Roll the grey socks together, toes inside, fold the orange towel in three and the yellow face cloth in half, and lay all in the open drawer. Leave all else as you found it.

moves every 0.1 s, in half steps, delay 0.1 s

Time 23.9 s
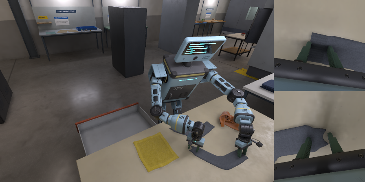C531 R609732418505600496417506556045e545681464 L693730406511596474408500461044e706659492

R503516499501500498460 L499520504502500501490
R507516498499500497460 L498520506501500503490
R507516498499500497490 L501520504503500503490
R501516503501500498494 L501520504504500501490
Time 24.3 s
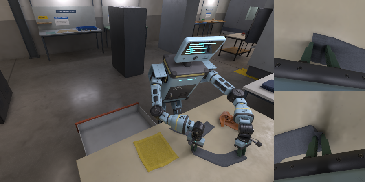C531 R610732418506600496417507556011e545681464 L693730406511596473408500461025e707659493

R499516504501500498494 L498522506502500501490
R499516502502500501494 L498522506502500501490
R497514503503502503495 L501520504502498501492
R499508502 L497514503504498501493
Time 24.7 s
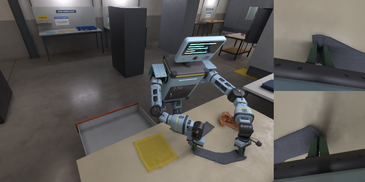C531 R611732418507600495418509556003e544682464 L692730407511596473408500461007e707659493

R501494498505500504500 L491502503
R506462494506500506500 L479474506
R508428494506500508500 L469442511503500503500
R499414516504500508500 L464422533505500504495
